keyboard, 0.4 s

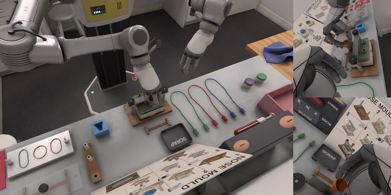R 27 588 430, 0 100 0, 42 0 -91, 24, tips 15 30 134, 25 68 135, 7 71 135, -11 46 60. L 176 542 559, 0 100 0, 57 0 82, 39, tips 14 -23 134, 25 -79 135, 6 -78 135, -11 -44 71. Base. Camera 716, 1 81 59, 100 -1 0

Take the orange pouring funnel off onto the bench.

R> r7 x15
